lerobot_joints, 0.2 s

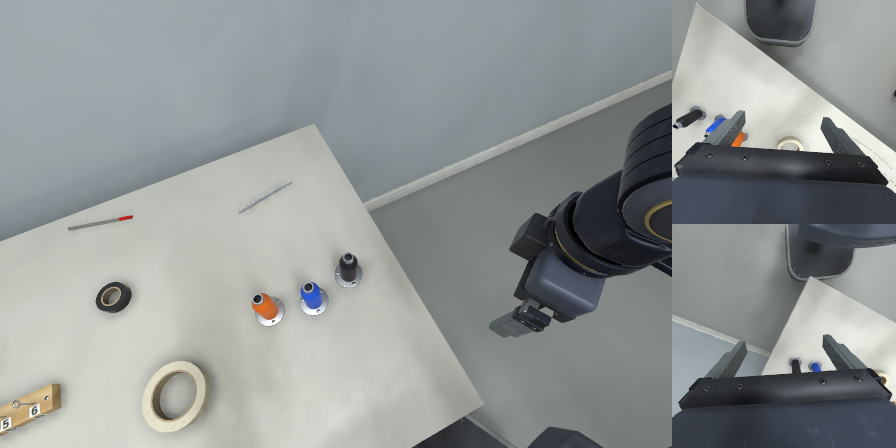R joints -14 -5 -11 105 -21 82 7, 339 -288 272, 0 0 -100, 0 100 0, 110. L joints -34 26 -6 85 -15 79 33, 441 58 258, 0 0 -100, 0 100 0, 110. Torso joints 474. Base. Camera 444 -77 655, 30 -36 -88, -82 -57 -4
{"right_j1.pos": -13.8, "right_j2.pos": -5.1, "right_j3.pos": -10.6, "right_j4.pos": 104.7, "right_j5.pos": -21.1, "right_j6.pos": 82.1, "right_j7.pos": 6.6, "right_grip.pos": 100, "left_j1.pos": -34.4, "left_j2.pos": 26.3, "left_j3.pos": -5.9, "left_j4.pos": 84.8, "left_j5.pos": -15.1, "left_j6.pos": 79.4, "left_j7.pos": 33.1, "left_grip.pos": 100, "t1.pos": 474.1, "forward.pos": 0.0, "left.pos": 0.0, "turn_left.pos": 0.0}

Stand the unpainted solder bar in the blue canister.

{"right_j1.pos": -13.7, "right_j2.pos": -5.0, "right_j3.pos": -10.7, "right_j4.pos": 104.6, "right_j5.pos": -21.1, "right_j6.pos": 82.1, "right_j7.pos": 6.4, "right_grip.pos": 100, "left_j1.pos": -34.4, "left_j2.pos": 26.4, "left_j3.pos": -5.9, "left_j4.pos": 84.6, "left_j5.pos": -15.1, "left_j6.pos": 79.5, "left_j7.pos": 33.1, "left_grip.pos": 100, "t1.pos": 474.1, "forward.pos": -8.1, "left.pos": -44.2, "turn_left.pos": 6.4}
